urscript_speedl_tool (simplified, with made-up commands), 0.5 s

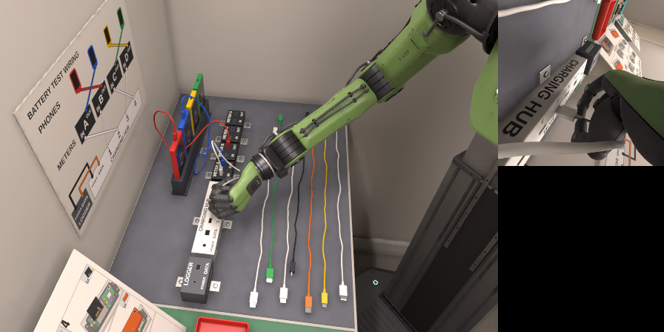R -98 751 601, -93 34 12, -10 9 -99, 0, tips 18 37 106, 22 52 108, 6 45 63, -10 43 56. Base. Camera 824, 0 73 69, 100 0 0

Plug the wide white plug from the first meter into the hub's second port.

speedl(in_tool([0.004, 0.000, 0.003, 0.00, 0.00, 0.00]), a=5)
rq_move(254)
set_thumb([0.001, 0.001, 0.000])
set_index([0.000, -0.002, -0.002])
set_middle([0.000, 0.000, 0.000])
set_ring([0.000, 0.000, 0.000])
set_base([0.000, 0.000, 0.002])
